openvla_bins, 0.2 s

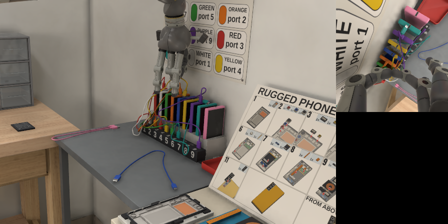R 35 -115 1239, 8 86 50, -44 48 -76, 0, tips 0 -11 159, 30 96 175, 0 7 162, -30 96 175. Base. Camera 473, 4 -96 -29

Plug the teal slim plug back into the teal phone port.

125 120 126 128 128 128 0 128 128 128 128 128 128 128 128 128 128 128 128 128 128 128
